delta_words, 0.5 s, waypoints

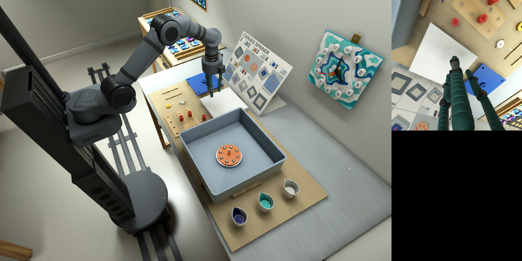R 24 786 913, 0 100 0, -97 0 -23, 50. Base. Camera 1737, -7 77 63, 100 9 0

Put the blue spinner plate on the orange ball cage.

R left 48 down 30 away 193 ccw 18 B500500500
